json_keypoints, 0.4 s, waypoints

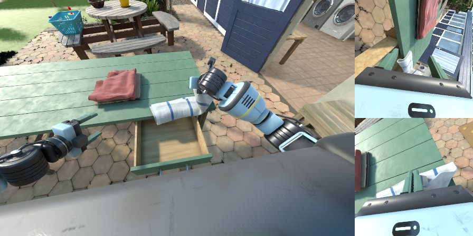R 632 -191 944, 76 -1 -65, -10 -99 -11, 3. L 470 267 935, 80 -37 -47, 43 -19 88, 78. Base. Head -10 55. Camera 167 -13 1339, 57 -10 -82, -17 -98 0
{"right": {"points": [540.3, -190.3, 1021.6, 632.7, -180.1, 944.8, 630.3, -202.7, 942.4]}, "left": {"points": [374.1, 311.6, 990.9, 491.4, 257.7, 978.4, 449.4, 276.1, 891.5]}, "base": [0.0, 0.0, 0.000], "head": [-0.175, 0.959]}

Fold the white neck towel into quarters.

{"right": {"points": [541.1, -213.9, 1015.6, 633.0, -196.8, 939.7, 630.8, -217.0, 935.4]}, "left": {"points": [374.1, 311.5, 990.9, 491.4, 257.7, 978.3, 449.4, 276.0, 891.5]}, "head": [-0.173, 0.959]}
